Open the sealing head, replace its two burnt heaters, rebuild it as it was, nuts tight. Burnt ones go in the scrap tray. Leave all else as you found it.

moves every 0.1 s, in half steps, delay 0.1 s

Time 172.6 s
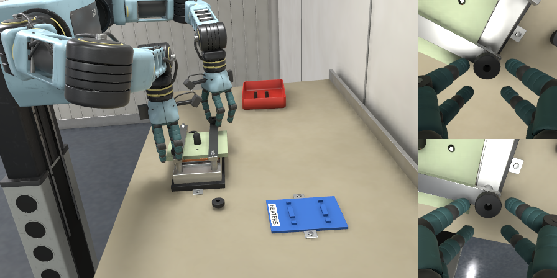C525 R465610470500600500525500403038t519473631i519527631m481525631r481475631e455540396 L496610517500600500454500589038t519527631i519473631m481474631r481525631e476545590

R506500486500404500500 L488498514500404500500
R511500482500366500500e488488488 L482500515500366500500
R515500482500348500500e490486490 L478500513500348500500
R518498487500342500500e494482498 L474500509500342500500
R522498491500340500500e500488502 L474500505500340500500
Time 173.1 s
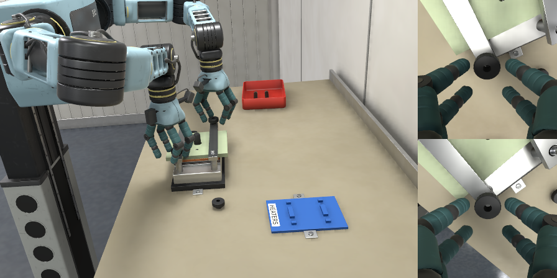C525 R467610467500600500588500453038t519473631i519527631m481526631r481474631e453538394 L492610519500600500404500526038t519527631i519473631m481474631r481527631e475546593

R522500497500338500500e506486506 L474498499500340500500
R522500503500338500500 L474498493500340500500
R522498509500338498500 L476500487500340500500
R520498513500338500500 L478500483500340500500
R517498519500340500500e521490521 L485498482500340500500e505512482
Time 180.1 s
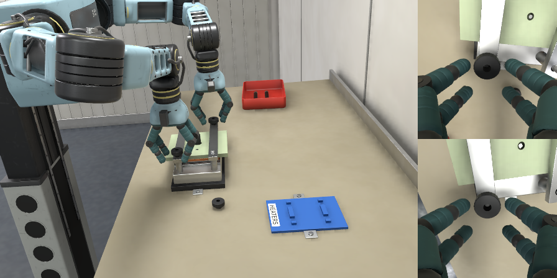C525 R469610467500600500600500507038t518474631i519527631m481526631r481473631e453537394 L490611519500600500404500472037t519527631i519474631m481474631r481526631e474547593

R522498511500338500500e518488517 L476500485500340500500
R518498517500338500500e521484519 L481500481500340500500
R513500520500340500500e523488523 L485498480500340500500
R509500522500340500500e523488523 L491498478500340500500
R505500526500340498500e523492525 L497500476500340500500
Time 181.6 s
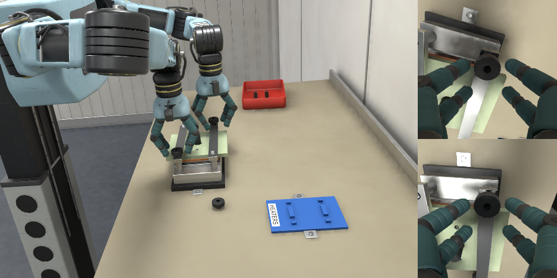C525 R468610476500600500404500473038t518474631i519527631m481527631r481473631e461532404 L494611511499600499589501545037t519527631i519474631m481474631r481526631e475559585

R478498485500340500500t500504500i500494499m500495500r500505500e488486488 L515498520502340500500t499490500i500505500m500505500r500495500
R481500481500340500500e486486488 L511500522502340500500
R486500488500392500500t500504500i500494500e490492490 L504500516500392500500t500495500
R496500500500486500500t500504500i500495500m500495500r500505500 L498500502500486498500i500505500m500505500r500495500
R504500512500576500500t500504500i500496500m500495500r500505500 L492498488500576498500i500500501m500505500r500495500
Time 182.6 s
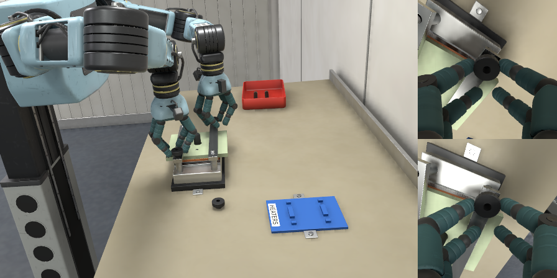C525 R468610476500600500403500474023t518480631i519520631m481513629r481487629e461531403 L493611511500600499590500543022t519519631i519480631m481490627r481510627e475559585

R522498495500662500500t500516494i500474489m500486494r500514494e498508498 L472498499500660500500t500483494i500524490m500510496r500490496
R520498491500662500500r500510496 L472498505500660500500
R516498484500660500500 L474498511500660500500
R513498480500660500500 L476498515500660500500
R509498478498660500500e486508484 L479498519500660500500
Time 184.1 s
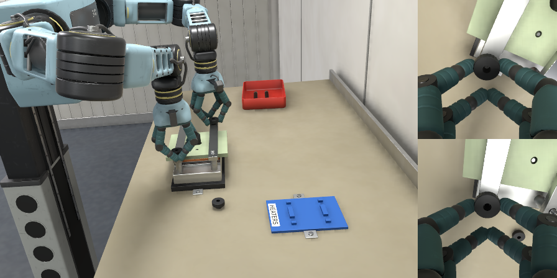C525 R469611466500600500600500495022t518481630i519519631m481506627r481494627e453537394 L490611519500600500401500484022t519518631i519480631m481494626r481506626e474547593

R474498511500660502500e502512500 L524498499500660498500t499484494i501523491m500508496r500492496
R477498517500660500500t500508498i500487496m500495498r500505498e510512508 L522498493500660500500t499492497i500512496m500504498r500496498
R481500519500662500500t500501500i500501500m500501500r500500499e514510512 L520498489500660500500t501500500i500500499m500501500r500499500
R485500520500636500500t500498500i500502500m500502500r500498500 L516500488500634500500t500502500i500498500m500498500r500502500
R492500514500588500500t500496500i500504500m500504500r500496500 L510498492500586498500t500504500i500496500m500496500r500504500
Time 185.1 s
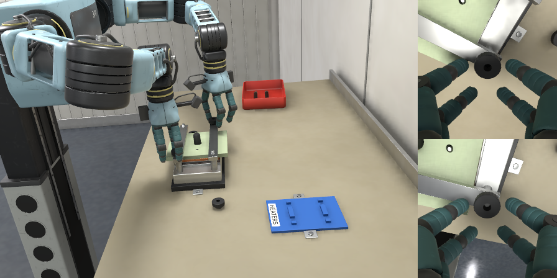C525 R465611470500600500524500403039t519473631i519527631m481523630r481478630e455541396 L496611517500600500455500589039t519527631i519472631m481478630r481522630e476545590

Rm500504501r500496501 Lm500496501
R498498500500492500500 L496498502500492500500
R500498494500452500500 L494498508500452500500e498496506
R504498486500404500500 L488498512500404500500e496498510
R511500482500366500500 L482500515500366500500
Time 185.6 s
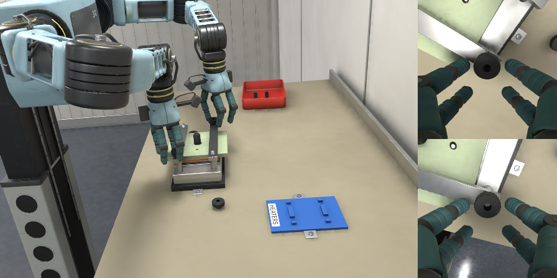C525 R465611469500600500544500410038t519473631i519527631m481526631r481474631e454540395 L495611518500600500437500578037t519527631i519473631m481474631r481526631e476545591

R515500482500348500500 L478500513500348500500
R520498487500342500500 L476500509500342500500
R522498491500340500500e500486500 L474498505500340500500e496510506
R524498497500338500500e506486506 L472500499500340500500
R524500503500338500500e512486510 L472500493500340500500
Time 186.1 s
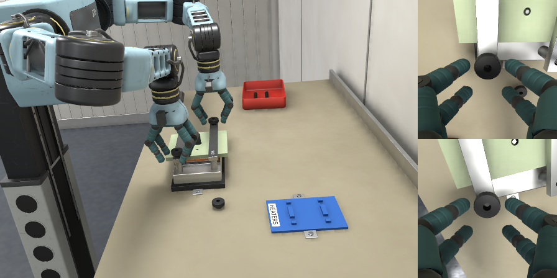C525 R469611466500600500600500496037t519473631i519527631m481526631r481474631e453538394 L491611519500600500402500482037t519527631i519473631m481474631r481526631e474547593

R522500509500338500500e516484512 L476500489500340500500
R520498513500338500500 L480498483500340500500
R515498518500340500500 L485498480500340500500
R511498522500340500500 L489500478500340500500
R507498524500340498500e523490525 L495498478500340500500
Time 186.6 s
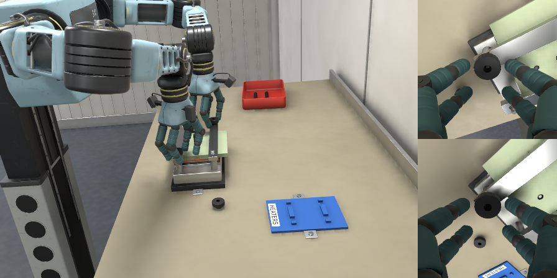C525 R473611469499600500548501588037t519473631i519527631m481526631r481474631e456535398 L487611516499600500472500404037t519527631i519473631m481474631r481526631e475550591

R503500526500338498500e523488525 L499500476500340500500
R497500526500338500500e523488527 L505498478500340500500
R491500526500338500500e519488521 L509500478500340500500
R485498522500340500500 L513500482500340500500
R481498519500340500500 L516498484500340500500
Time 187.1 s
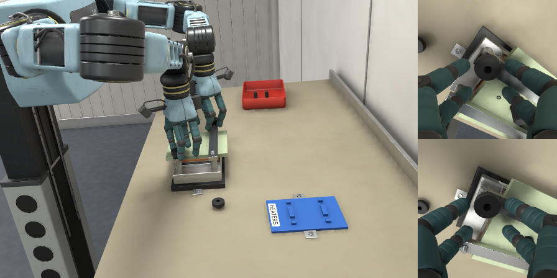C525 R473611474500600500442500581037t519473631i519527631m481526631r481474631e460533402 L488611511499600500573500432037t519527631i519473631m481474631r481526631e476554587

R478498515500340500500 L520498491500340500500
R474500511500340500500e508490512 L522498497500340500500
R472500505500338500500 L522500503500340500500
R472498499500338500500 L522500507500340500500
R474498493500340500500 L520500513502340500500
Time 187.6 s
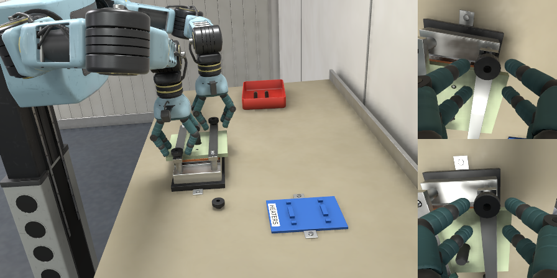C525 R468611476500600500401500484037t519473631i519527631m481526631r481474631e462532404 L493611511500600499594501535037t519527631i519473631m481474631r481526631e475558585

R476498489500340500500t500505500i500495500m500495500r500504500e490488488 L518500517500340500500t500495500i500506500m500504500r500495500
R480500483500340500500t500510500e488486490 L513500520500340500500i500510500
R482500483500354500500t500504500i500495500r500504500 L509500520500356500500i500505500m500504500r500495500
R492500494500438500500t500504500i500495500m500495500r500504500 L502498510500438500500t500495500i500505500m500504500r500495500
R500500506500534500500t500498500i500495500m500495500r500504500 L496498496500534500500t500495500i500499500m500504500r500495500
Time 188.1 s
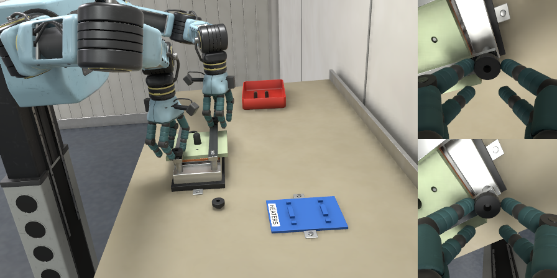C525 R465611473500600500459500409027t519479631i519522631m481521631r481478631e459530402 L496611514500600499523501597026t519521631i519479631m481478631r481521631e473561587

R508500514500610500500i500495500r500504500e512508512 L490498486500608498500m500504500
R516500516500644500500t500503499i500496499m500497499e514508514 L487500482500644498500t500498499i500505498r500497499
R520498515500656500500t500510497i500487495m500489496r500511496e512510514 L480500483500656500500t500492497i500516495m500511496r500489495
R522498511500658500500t500516495i500478491m500481492r500519492e508512508 L476500485500660500500t500487494i500524490m500519492r500481491
R522500505500660500500t500516494i500475489m500480491r500520491e504510502 L474498491500660500500t500484494i500526490m500520491r500479491
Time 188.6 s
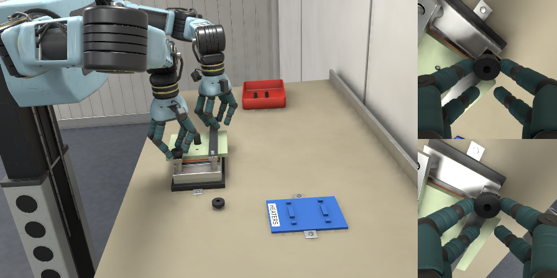C525 R468611475500600500407500464023t519480631i519520631m481513629r481485629e461531403 L494611511500600499585500553024t519519631i519479631m481485629r481513629e475559585

R522498499500662500500t500517494i500475489m500485493r500515493e500508500 L472498497500660500500t500484494i500526489m500515493
R522498493500662500500i500474488e496508496 L472498503500660500500m500509496r500490496
R518498489500662500500i500474489r500510496e492508490 L474498509500660500500
R514498484500660500500 L476498513500660500500
R513498480500660500500 L479498517500660500500
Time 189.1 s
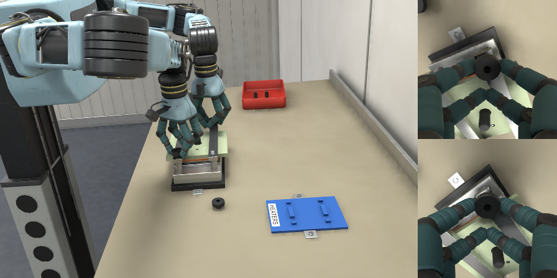C525 R473611474500600500434500576022t519481630i519519631m481505626r481494626e460533402 L489611511499600500579500439022t519519630i519480631m481493627r481504626e476554586

R507498478500662500500 L483498522500660500500
R501498476498662500500e483510481 L487498526500660500500
R497498476498662500500e481508479 L493498526500660500500
R491498478498660500500e481504479 L499498528500660500500
R485498480500660500500e479504479 L505498526500660500500
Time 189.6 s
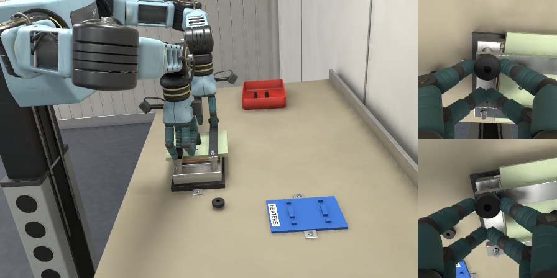C525 R473611469500600500539500592022t519481630i519519631m481505626r481494627e457535398 L487611515500600500481500402022t519519630i519481631m481493627r481504626e475551591

R480498483500660500500 L509498524500660500500
R478500487500662500500 L513498520500660500500
R474500491500662500500 L518498517500660500500
R474498497500662500500e488512492 L522498511500660500500
R472498501500662500500e494510496 L522498507500660500500
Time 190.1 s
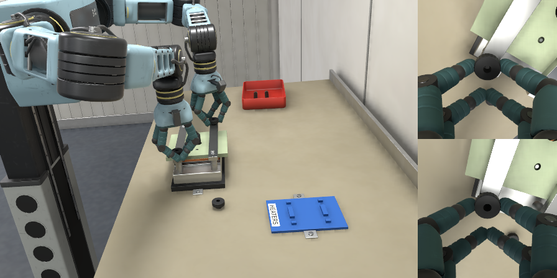C525 R469611467500600500600500506022t519481630i519519631m481505626r481494627e453538394 L490611519500600501404500473022t519519630i519481631m481493627r481504626e474547593

R474498507500662500500e502506500 L524498501500660500500
R476498513500660500500 L522498495500660500500
R479498517500660500500 L520498491500660500500
R483500520500652500500t500512496i500480492m500493496r500507496 L516498486498652500500t499488496i501519493m500508497r500493497
R488500516500612500500t500504499i500493498m500498499r500502499 L510498490498612498500t500496499i500507498m500503499r500498499
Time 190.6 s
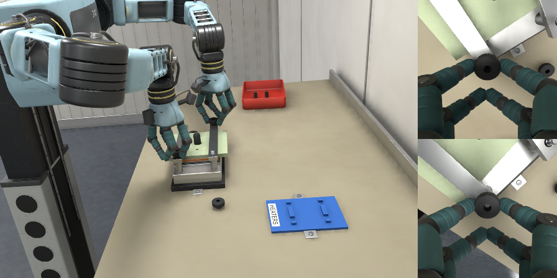C525 R465611469500600500550500414022t519481631i519519631m481505626r481494627e454540395 L495611518500600500432500573022t519519630i519480631m481493627r481504626e476545591

R492498510500564500500t500499500i500501500m500501500r500499500 Lt500501500i500499500m500499500r500501500
Rt500497500i500503500m500503500r500497500 Lt500503500i500497500m500497500r500503500
Rt500495500i500505500m500505501r500495501 L500500500500508500500t500505500i500496500m500495500r500505500
R498500502t500492500i500508500m500514503r500486503 Lt500508500i500493500m500487502r500515503
Rt500494500i500505499m500515503r500485503 L498500500t500505500m500486503r500516504
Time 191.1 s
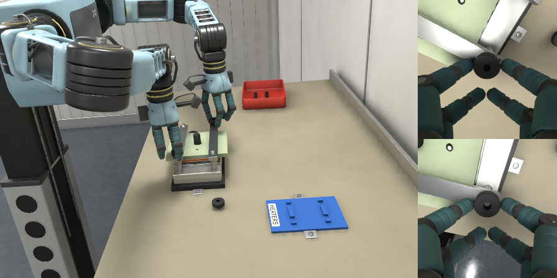C525 R464611470500600500525500403030t519477631i519523631m481509627r481490627e455541396 L496611517501600500455501589030t519523631i519477631m481489627r481508627e476545590

Rt500498500i500503500m500514503r500487503 Li500498500m500488503r500515503
Rm500509502r500491502 Lm500492502r500510502
Lm500495501
R498498500500492500500i500499500m500503501 L496498502500492500500m500497501
R502498492500452500500e494490494 L492498508500452500500
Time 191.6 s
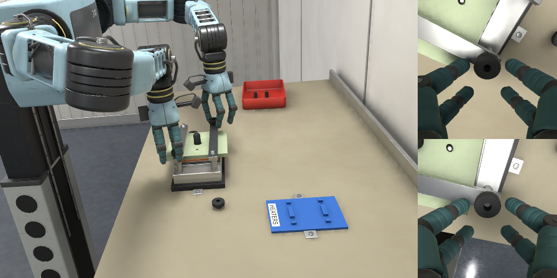C525 R465611470500600500525500403038t519473631i519527631m481525631r481475631e455541396 L496611517500600500454500589038t519527631i519473631m481475631r481525631e476545590

R506498486500404500500r500499500e490484490 L488498514500404500500
R511500482500366500500m500501500e488482488 L482498515500366500500r500501500
R514500484500348500500e492484490 L478500513500348500500
R518500487500342500500e492486496 L476500509500342500500
R522498491500340500500e498490500 L474500505500340500500
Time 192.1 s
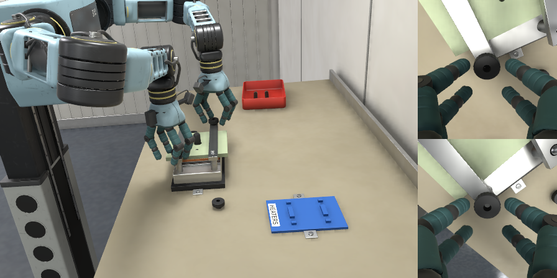C525 R467611467500600500588500453037t519473631i519527631m481526631r481474631e453538394 L493611519500600500404500526038t519527631i519473631m481474631r481526631e475546593

R524498497500338500500e504486502 L474500499500340500500
R524498503500338500500 L474498493500340500500
R522498509500338500500 L476498487500340500500
R520500513500340500500 L478500483500340500500
R515500518500340500500e521488521 L485500482500340500500e507510480
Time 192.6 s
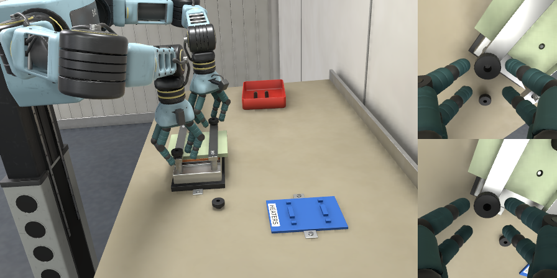C525 R472611467500600500581500559037t519473631i519527631m481526631r481474631e454536396 L488611518500600500433500426038t519527631i519473631m481474631r481526631e474549592

R511500522500340500500e523486523 L489500480500340500500e507510480
R507498524500338498500e523486525 L495498478500340500500e507514478
R503498526500338498500e523492527 L499498476500340500500
R495498526500338500500e521492523 L505498476500340500500
R489500526500340500500e519492521 L509498478500340500500
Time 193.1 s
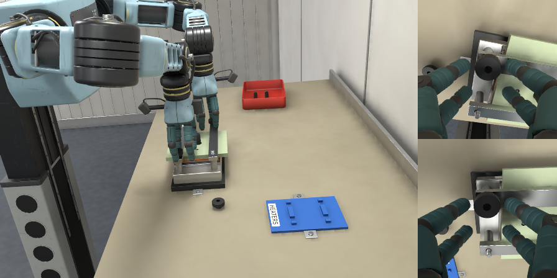C525 R474611471500600500494500600037t519473631i519527631m481526631r481474631e458534399 L487611514499600500526500403038t519527631i519473631m481474631r481526631e475551589

R485500522500340500500e517490523 L513500482500340500500
R481500519500340500500e514488514 L516500484500340500500
R478498515500340500500 L520500491500340500500
R476498511500338500500 L522500497500340500500
R474498505500338500500 L522498501500340498500
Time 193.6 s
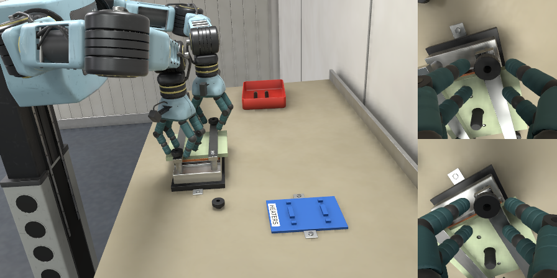C525 R470611476500600500404500528037t519473631i519527631m481526631r481474631e462532404 L491611510499600500600501491038t519527631i519473631m481474631r481526631e476556585

R472498499500338500500e498488498 L522500507500340498500
R472500493500340500500e494488494 L520498513500340500500
R474500489500340500500e492486494 L518500517500340500500
R480500485500340500500e488490488 L513498520500340500500
R483498481500348500500e484488484 L509500522500348500500
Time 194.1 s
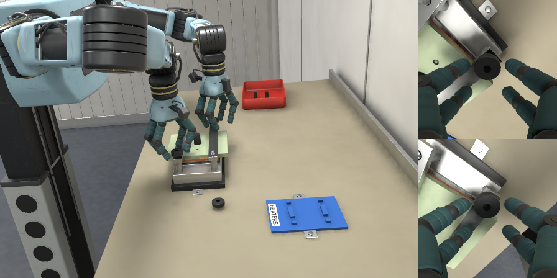C525 R466611474500600500432500426037t519473631i519527631m481526631r481474631e461530403 L495611512500600499552501585038t519527631i519473631m481474631r481526631e474560586

R488498486500388500500 L503500518500390500500
R492498492500436500500 L500500510500438500500
hold
L498498502500492500500
hold
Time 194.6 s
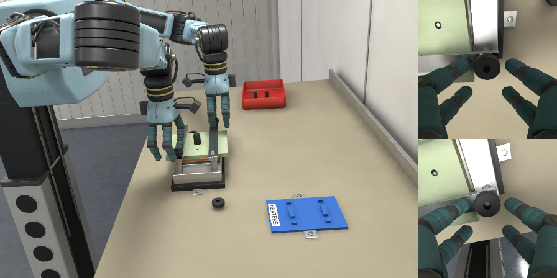C525 R464611472500600500475500403037t519473631i519527631m481526631r481474631e459529401 L496611514500600499506501600038t519527631i519473631m481474631r481526631e473562588

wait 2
Rt500511500i500488500m500488500r500512500 Lt499489500i500512500m500512500r500489500
hold
Rt500509500i500491500m500492500r500508500 Lt500489500i500511500r500489500
Rt500505498i500490496m500492497r500508497 Lt500497499i500509497m500507498r500494498
Rt500513494i500478489m500483491r500518491 Lt500489495i500521491m500516492r500484493
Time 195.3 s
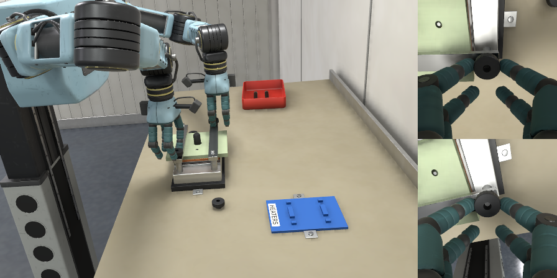C525 R464611472500600500475500403024t519480632i519521632m481516631r481483631e459529401 L496611514500600499506501600025t519520632i519479632m481484631r481516631e473562588

Rt500520490i500467482m500473484r500528484 Lt500482490i500533482m500526484r500475485
R500500504500526500500m500477487r500523487 L498500496500526500500t500481491
R504498512500574500500t500523490i500467483m500482490r500518490 L496498490500574500500t500477490i500535481m500519489r500481489
R510498516500618500500t500522491 L490498484500618500500t500478491i500534482m500518490r500482490
R513498518500646498500e514508512 L487498482500644498500
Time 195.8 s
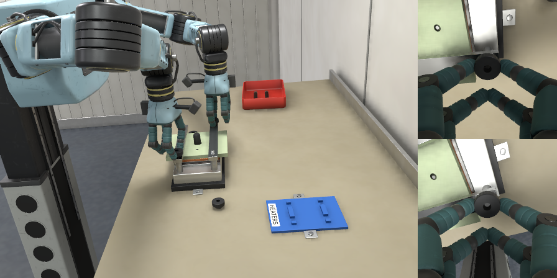C525 R465611473500600500456500410021t519481630i519519631m481505626r481495626e460530402 L496611513500600499527501596022t519519630i519481631m481495626r481506626e474561586

R518498517500656498500e514508516 L482498483500654498500
R522498513500660498500e510506510 L478498485500658500500
R522498507500662500500e506508506 L474498491500660500500
R524498501500662500500 L472498495500662500500
R522498495500662500500 L472498501500662500500
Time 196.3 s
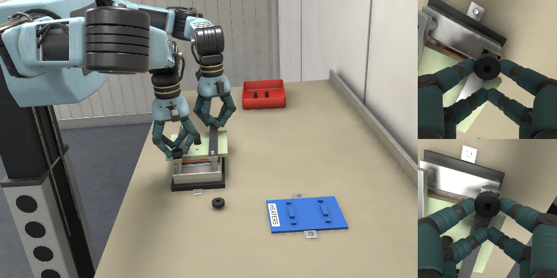C525 R469611476500600500400500497021t519482630i519519631m481505626r481495626e462532404 L492611510500600499597501523022t519519630i519481631m481496626r481506626e475557585

R520498489500660500500 L474498507500660500500
R516498484500660500500e488508486 L476498511500660500500
R513498480500660500500e486506486 L477498517500660500500
R509498478498662500500e486502484 L481498521500660500500
R503498476498662500500 L485498524500660500500
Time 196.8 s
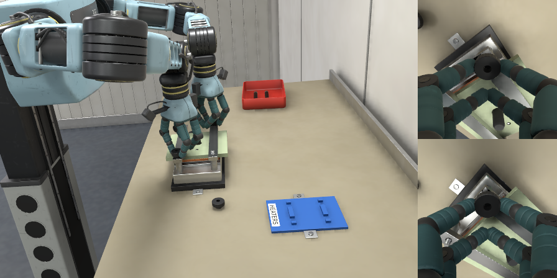C525 R473611473500600500453500588021t519482630i519519631m481505626r481495626e460534401 L488611512499600500564501423022t519519630i519481631m481496626r481506626e476553588

R497498476498662500500 L491496526500660500500
R491498476500660500500 L497496528500660500500
R487498478500660500500e479506479 L503496526500660500500
R483498481500660500500 L507498524500660500500
R478498485500662500500 L513498522498660500500
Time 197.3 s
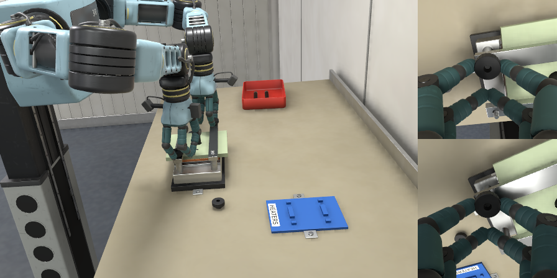C525 R473611468500600500558500581021t519482630i519519631m481505626r481495626e455536396 L487611516499600501460501408022t519519630i519481631m481496626r481506626e475549592

R474496489500662500500 L517496519498660500500
R472496495500662500500e486512490 L520496513498660500500
R472498501500660502500e494510494 L522496509500660500500
R474498507500662502500e500506498 L522496503500660500500
R474498511500662500500i500466482 L522496497500660498500
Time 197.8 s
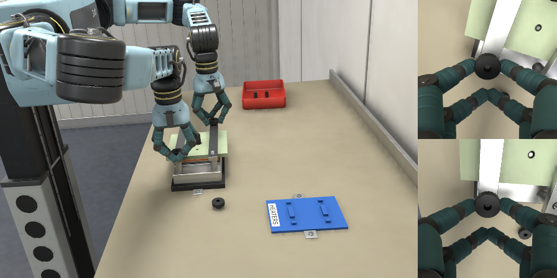C525 R468611467500600500599500484022t518482630i519519631m481505626r481495626e453538394 L491611519500600501400500495022t519519630i519481631m481496626r481506626e475546593

R478496515500662500500 L520496491498660500500
R481496519500662500500 L518496489498660500500
R485498520500636500500e512512508 L514498488498634500500
R495498518500590498500e512504508 L508498492500588500500
L506498498500544500500
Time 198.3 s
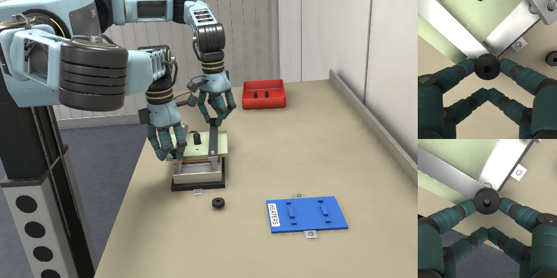C525 R463611469499600500536500407018t517482630i519517631m481505626r481495626e454541396 L494611517500600500444500583020t520518630i519482631m481496626r481506626e476545590

hold
hold
hold
Ri499469483
R504500504500500500500i498469483 L504502504
Ri498469483
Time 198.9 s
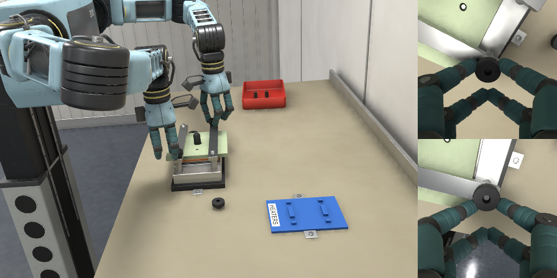C525 R463611469500600500524500403017t517483630i519517631m481505626r481495626e455541396 L494611516501600500455500589020t520518630i519482631m481496626r481506626e476545590

R504500504i498469483
Ri498470483 L504500504
Rt501516493i498471484 Li501533481
Ri498472484 Li501533481
Rt501512495i500478489m500487493r500513493 Lt499484494i500526488m500513492r500487492
Rt500504499i500492497m500496498r500504498 Lt500494498i500509497m500504498r500496498
Rt500499500i500501500m500503500r500497500 Lt500501500i500499500m500497500r500503500
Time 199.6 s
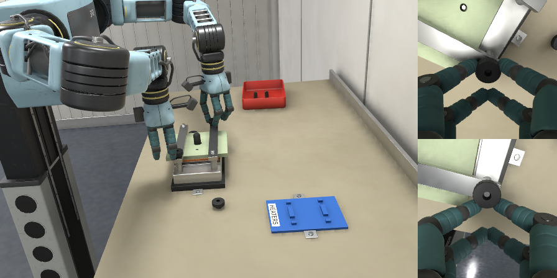C525 R462611469499600500524500403012t518486629i519514630m481506626r481495626e455541396 L494611516500600500455500589020t520519630i519482631m481495626r481506626e476545590

Rt500497500i500503500m500505500r500495500 Lt500503500i500497500m500495500r500505500
Rt500496499i500504499m500506500r500493500 Lt500505500i500495500m500493500r500506500
Rt501489501i500509500m500514503r500485503 Lt499508500i500492500m500484503r500514503
Rt501488501i500509500m500515504r500485504 Lt499509501m500484504r500515504
Rt502489502i500509501m500513504r500487504 Lt498504501i500496500m500486504r500513504
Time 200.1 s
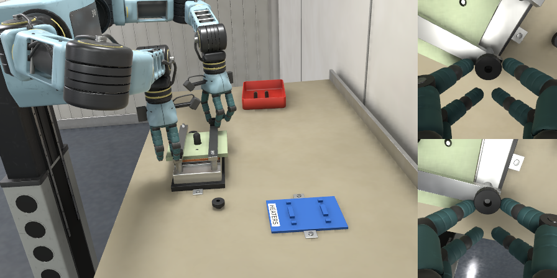C525 R464611470499600500524500403032t518475630i519524630m481518628r481482629e455541396 L496611516500600500455500589036t520527630i519475631m481482628r481518629e476545590

Rt501497500i500504500m500509502r500492502 Lt499499500r500508502
Rt500502500i500500501m500505501r500495501 Lt499497500i500499500m500495501
R498496500t500503500 L498496502t500498500
R504480502 L500482504m500499500
R510462500502496498500i500499500 L500464506500496500500
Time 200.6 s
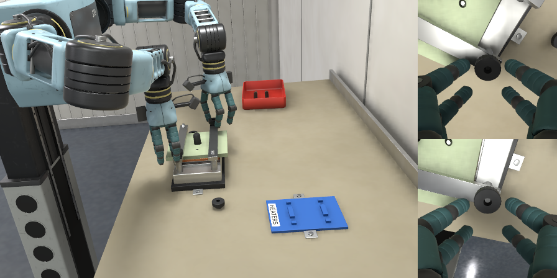C525 R464610470500600500524500403038t519473631i519527631m481526631r481474631e455540396 L495611516500600500455500589037t519526631i519473631m481474631r481526631e476545590

R520454487502468498500 L490456516500470500500
R533456467500436500500 L477456527500436500500
R543470451500404500500 L467470539500406500500
R552486442500386500500 L461484547500386500500
R556504438500376500500e461494473 L457496547500378500500
